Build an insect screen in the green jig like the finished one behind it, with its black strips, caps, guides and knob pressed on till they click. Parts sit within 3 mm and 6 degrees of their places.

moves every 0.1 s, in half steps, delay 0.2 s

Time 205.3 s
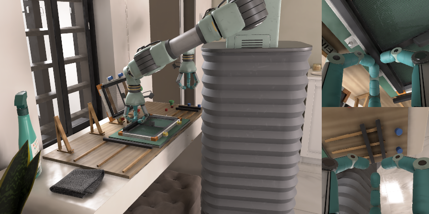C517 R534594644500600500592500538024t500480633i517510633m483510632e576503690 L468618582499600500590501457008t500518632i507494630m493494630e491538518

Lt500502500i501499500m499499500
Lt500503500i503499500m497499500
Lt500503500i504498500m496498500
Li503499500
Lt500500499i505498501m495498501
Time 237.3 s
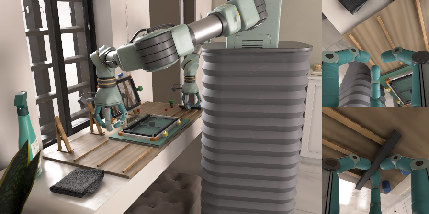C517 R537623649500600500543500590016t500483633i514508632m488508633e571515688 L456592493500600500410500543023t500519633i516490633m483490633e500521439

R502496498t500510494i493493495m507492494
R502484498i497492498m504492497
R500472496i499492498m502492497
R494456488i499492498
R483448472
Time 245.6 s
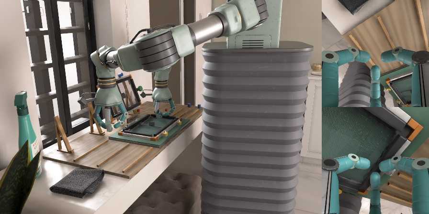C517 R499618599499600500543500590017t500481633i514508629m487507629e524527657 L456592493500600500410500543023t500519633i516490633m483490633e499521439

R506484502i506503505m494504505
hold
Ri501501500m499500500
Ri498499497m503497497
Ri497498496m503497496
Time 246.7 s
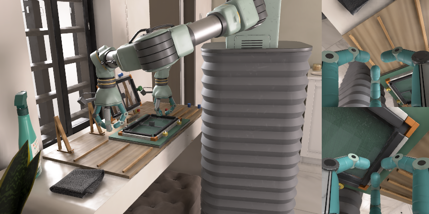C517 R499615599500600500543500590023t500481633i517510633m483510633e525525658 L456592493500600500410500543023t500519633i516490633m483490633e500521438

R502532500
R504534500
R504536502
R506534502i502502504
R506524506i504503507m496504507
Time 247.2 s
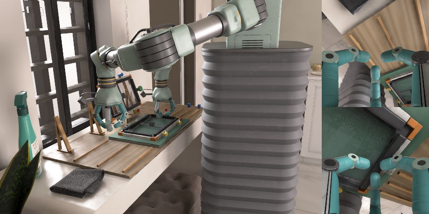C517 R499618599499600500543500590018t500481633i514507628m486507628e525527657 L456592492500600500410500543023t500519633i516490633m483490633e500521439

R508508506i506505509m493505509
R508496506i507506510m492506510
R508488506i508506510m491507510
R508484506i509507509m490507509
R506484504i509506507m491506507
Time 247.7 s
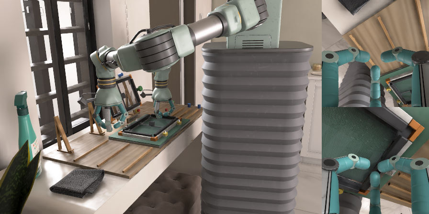C517 R499617599500600500543500590016t500481633i513507630m487507630e524527657 L455592493500600500410500543023t500519633i516490633m483490633e499521439

R506486504i507505505
Ri504503502
Rm499500500
Ri497498497m504497496
Ri495497495m505496495
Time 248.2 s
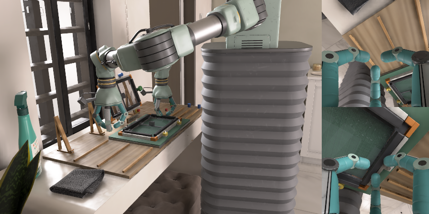C517 R499615599500600500543500590031t500481633i522513638m478513638e525525658 L456592493500600500410500543023t500519633i516490633m483490633e500521438

Ri496497496
R502498500
R500500496i499499499
R500502494
R500504494
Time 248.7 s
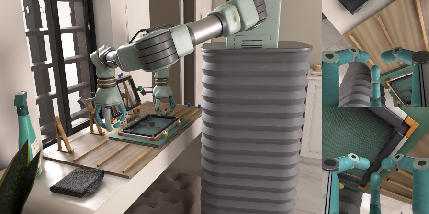C517 R499615599500600500543500590023t500481633i517510633m483510633e525525658 L456592493500600500410500543023t500519633i516490633m483490633e500521438

R500506498
hold
R502502500
R504500500
hold
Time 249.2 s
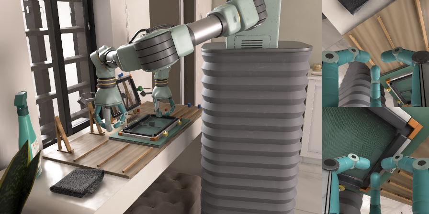C517 R499616598500600500543500590023t500481633i517510633m483510633e524526657 L456592493500600500410500543023t500519633i516490633m483490633e500521438

R506498502
R506500502
R506504502
R504512502
R502516502m501500500
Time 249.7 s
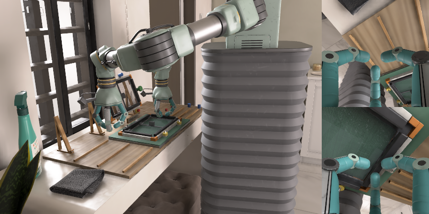C517 R499616598500600500543500590023t500481633i517510633m483510633e524526657 L456592493500600500410500543023t500519633i516490633m483490633e500521438

R502522502
R502522502
R504518502
R506506502i503502505m497503505e496500494
R506496502m496503506
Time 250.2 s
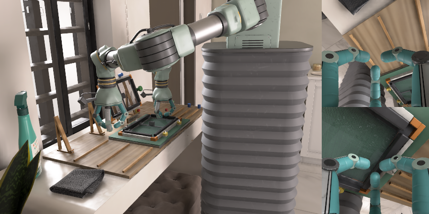C517 R499618598499600500543500590018t500481633i514508629m486507629e524527656 L456592492500600500410500543023t500519633i516490633m483490633e500521439

R506488502i504503506m495504506
R506482502i505503505m494504505
R506480502i505503504m495504504
R504480502i502501502m498502502
Ri499499499m501499499
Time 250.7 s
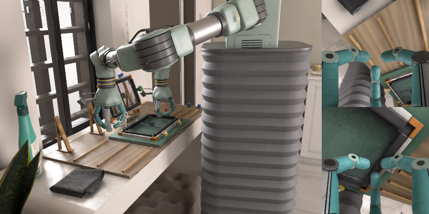C517 R499616598500600500543500590024t500481633i517510634m482511634e524526657 L455592493500600500410500543023t500519633i516490633m483490633e500521439

Ri498499497m502498497
hold
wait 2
R504502510
R506508518
R506510522
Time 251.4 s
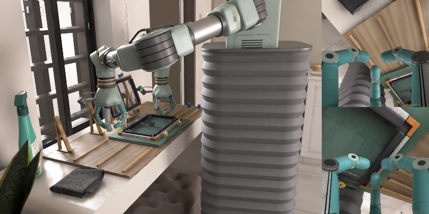C517 R499614599500600500543500590023t500481633i517510633m483510633e524524657 L455592493500600500410500543023t500519633i516490633m483490633e500521438

R504510516
R502510510
R502512504
R502512502
R504508500
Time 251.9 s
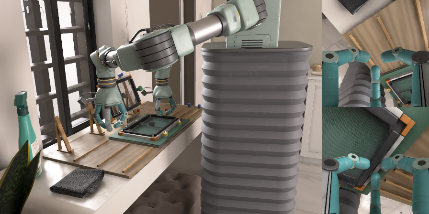C517 R500616602500600500543500590023t500481633i517510633m483510633e526525659 L456592493500600500410500543023t500519633i516490633m483490633e500521438

R504504502
hold
R504498504
R506498504
R506498506
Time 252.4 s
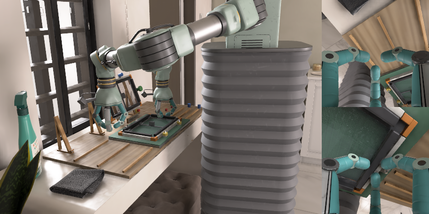C517 R500618602500600500543500590023t500481633i517510633m483510633e526526659 L456592493500600500410500543023t500519633i516490633m483490633e500521438

R508498506
hold
R504496502
R502494500
R502490500
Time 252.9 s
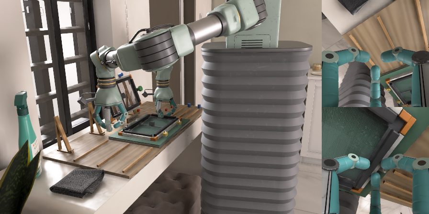C517 R501618603500600500543500590023t500481633i517510633m483510633e527526660 L456592493500600500410500543023t500519633i516490633m483490633e500521438

R502484498
R502482498
R498484490
R496490482
R494496478
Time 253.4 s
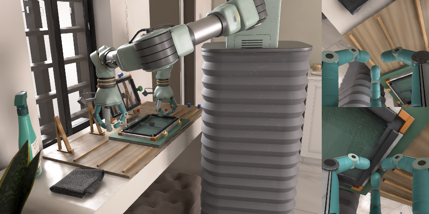C517 R501616602500600500543500590023t500481633i517510633m483510633e526525660 L456592493500600500410500543023t500519633i516490633m483490633e500521438

R496500482
hold
hold
R502498500
hold
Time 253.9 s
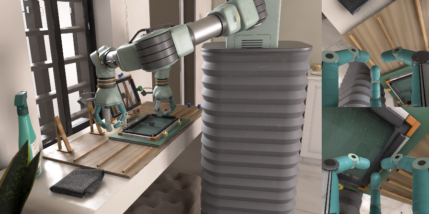C517 R499616599500600500543500590023t500481633i517510633m483510633e524525657 L455592493500600500410500543023t500519633i516490633m483490633e500521438

hold
R502510502
R504520502
R504526502
R504526500i500500501m500500501
R504526502
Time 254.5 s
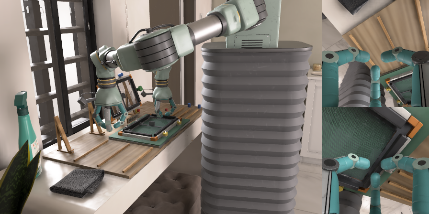C517 R499617599500600500543500590021t500481633i516509631m484509631e524526657 L456592493500600500410500543023t500519633i516490633m483490633e500521438

R504522502i501501504m499501504
R504512504
R504502502i503503506m497503506
R504494502i504503507m497503507
R504488502m496503507
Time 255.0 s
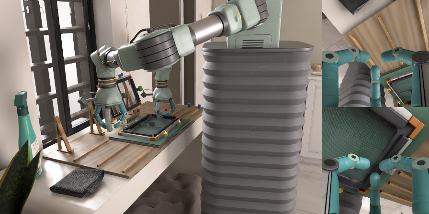C517 R499617599500600500543500590019t500481633i514508630m485508630e524526657 L456592493500600500410500543023t500519633i516490633m483490633e499521439

R506484504i505503506m496503506
R506484504i505503504m496503504
Rm497503502
Ri500500499m499500499
Ri498498497m501499497
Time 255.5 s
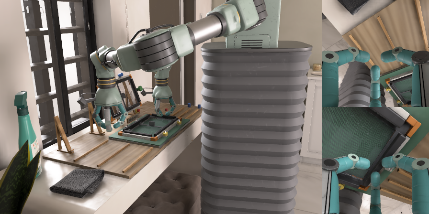C517 R500615599500600500543500590025t500481633i519511636m482511636e524525657 L455592493500600500410500543023t500519633i516490633m483490633e500521438

R502496500m502498497
Ri498499498
hold
R502492504t500501499i497498498m503498498
R504480512t500504497i494496496m506496496
R505472532t500501499i498499499m502499499
R507470558t500503499i496498498m504498498
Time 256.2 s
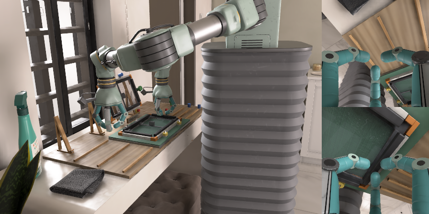C517 R500614600500600500543500590017t500482632i514508632m486508631e525524658 L456592493500600500410500543023t500519633i516490633m483490633e500521438

R510476590500498500500t500499502i502502502m498502502
R514484618500496500500
R515494640t500499501
R517506652500496500500
R517520650i501500500m499500500
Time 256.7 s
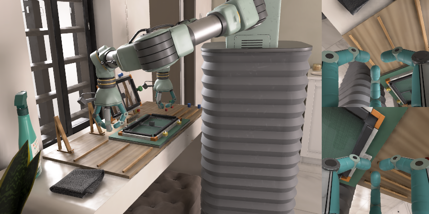C517 R501610618500600500542500591018t500483633i514509632m486509632e535518670 L456592493500600500410500543023t500519633i516490633m483490633e500521438

R515534640500496500500
R512544612
R510550578
R507542544
hold
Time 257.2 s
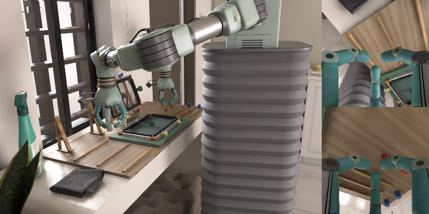C517 R504617644500600500540500592019t500483633i515509632m485509632e550517680 L456592493500600500410500543023t500519633i516490633m483490633e500521438

Re492500496
R502500500
hold
hold
R500504498
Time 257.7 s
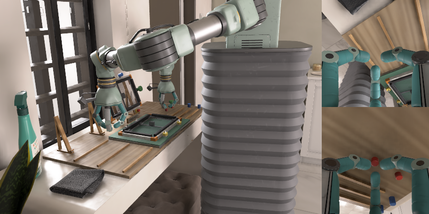C517 R504620647500600500540500592019t500483633i515509632m485509632e550518679 L456592493500600500410500543023t500519633i516490633m483490633e500521438

R500510498
R502516498
R502516498
R502514498
R502510498
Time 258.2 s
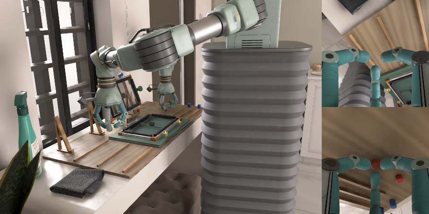C517 R504623647500600500540500592019t500483633i515509632m485509632e549519679 L456592493500600500410500543023t500519633i516490633m483490633e500521438

hold
hold
hold
Rt500504500i497498500m503498500
Rt500505500i496498500m504498500
Rt500505500i496498500m504498500
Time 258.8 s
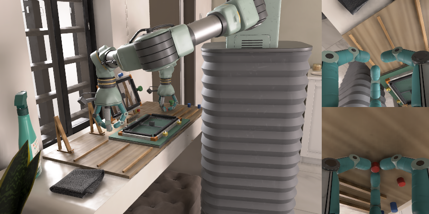C517 R504624646500600500540500592017t500484633i515508632m485508632e549520678 L456592493500600500410500543023t500519633i516490633m483490633e500521438

Rt500504500i496498500m504498500
Rt500503497i494496496m506496496
Rt500511490i483490485m517490485
Rt500519483i475486473m525486473
Rt500520483i474485472m526485472
R502496500
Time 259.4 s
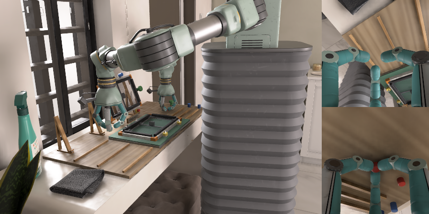C517 R504624646500600500540500592009t500488631i511506632m489506632e549520678 L456592493500600500410500543023t500519633i516490633m483490633e500521438

R502484500
R502470496
R502454484
R501446468
R503442440
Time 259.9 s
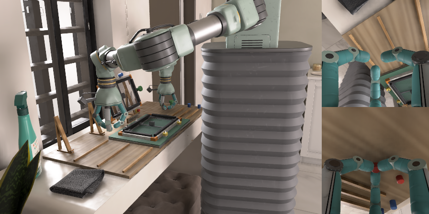C517 R504621646500600500540500592009t500488631i511507632m489507632e549518679 L456592493500600500410500543023t500519633i516490633m483490633e500521438

R502444414
R500450384
R499456362
R499464346
R499470336
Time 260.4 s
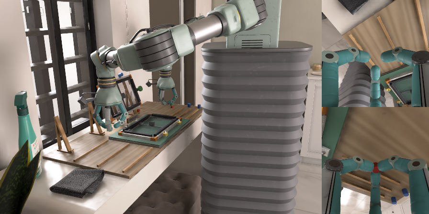C517 R504611631500600500540500592009t500488631i511507632m489507632e545516677 L456592493500600500410500543023t500519633i516490633m483490633e500521438

R499476332
R500482330
R500488330
R500494328
R498498328
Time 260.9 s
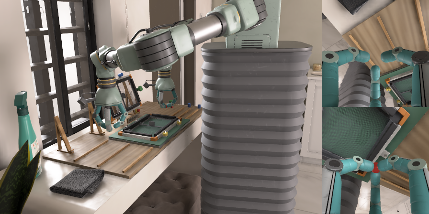C517 R503606594500600500540500592009t500488631i511507632m489507632e522521656 L456592493500600500410500543023t500519633i516490633m483490633e500521438

R498502330
R501508340
R501512352
R501518376500500500500
R502522398
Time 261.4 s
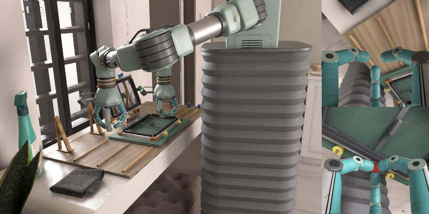C517 R502607560500600500540500592009t500488631i511507632m489507632e508528627 L455592492500600500410500543023t500519633i516490633m483490633e500521438

R503528430
R503528458
R502522482
hold
hold
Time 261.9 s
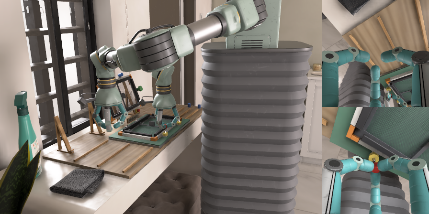C517 R502613545501600501540499592009t500488631i511507632m489507632e506533612 L456592493500600500410500543023t500519633i516490633m483490633e500521439

hold
hold
R502502500
R502506500
R502510502
R502510502
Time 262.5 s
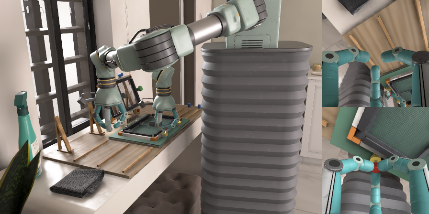C517 R502614544500600500540500592009t500488631i511507632m489507632e506533611 L456592493500600500410500543023t500519633i516490633m483490633e500521438

R502510502
R502510502
R504514500
R504518502
R504520502
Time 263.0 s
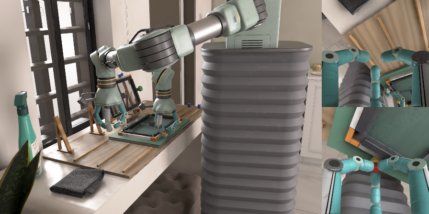C517 R502617544500600500540500592009t500488631i511507632m489507632e507535611 L456592493500600500410500543023t500519633i516490633m483490633e500521438

R502524502t500519485m526485472
R502526502
R502524502
R502514502
R504506502
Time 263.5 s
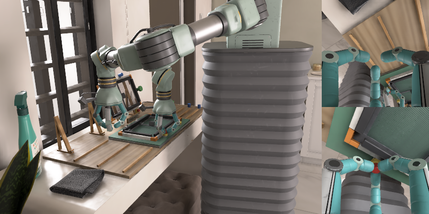C517 R502617544500600500540500592009t500489631i511507631m488507631e507536611 L456592493500600500410500543023t500519633i516490633m483490633e499521439

R504502502
R502498502
hold
R504498502t500519484m526485473
R504498502
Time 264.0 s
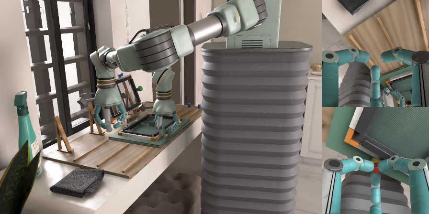C517 R502617544500600501540499592009t500488631i511507631m489507632e507536611 L455592493500600500410500543023t500519633i516490633m483490633e499521439

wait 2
Rt500511492i485491488m515491488
Rt500500499i499500500m501500500
Rt500498500i501501500m499501500
Rt500497500i502501500m498501500
Ri502501500m498501500
